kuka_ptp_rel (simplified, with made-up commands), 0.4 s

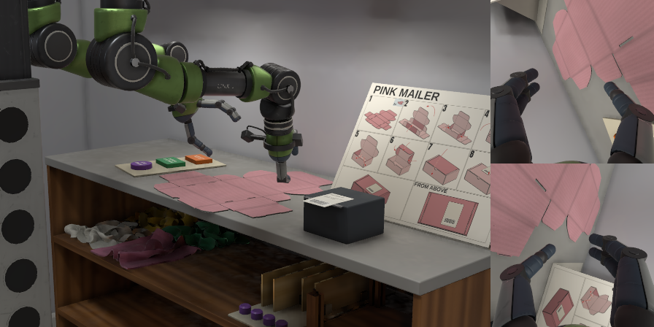R joints 8 -10 96 9 -77 -45, 498 -181 97, 64 46 -62, 50 36 79, 50, tips 0 -34 145, 12 33 146, -12 33 146. L joints 2 3 86 10 -82 -56, 559 130 115, 46 -64 -62, -36 50 -79, 100, tips 0 59 146, 12 -58 147, -12 -58 147. Torso joints 827. Base. Camera -706 -1422 476, 64 74 -21, 75 -66 0

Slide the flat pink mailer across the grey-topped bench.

R: PTP_REL {A1 -0.08, A2 0.09, A3 -0.10, A4 -0.04, A5 0.00, A6 0.08}
R: GRIP(50.6)
L: PTP_REL {A1 0.04, A2 0.11, A3 -0.19, A4 0.03, A5 0.04, A6 -0.05}
L: GRIP(100.2)
SET_base({forward 12.3, left 11.3, turn_left 0.72})
